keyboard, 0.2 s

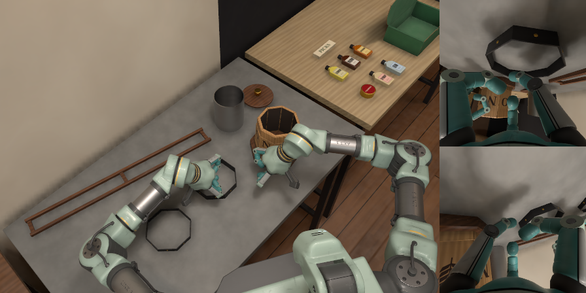R 94 1077 700, -43 89 12, -90 -42 -9, 10, tips 0 0 147, 17 9 108, -16 9 108. L -48 1077 690, 41 81 42, -91 37 17, 10, tips 0 0 146, 17 -10 108, -17 -10 108. Base. Camera 1131, -3 80 60, 100 3 0

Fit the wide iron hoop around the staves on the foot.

R> a30 r15 w10 i5 q1 L> a46 r16 w7 index 0 1 0
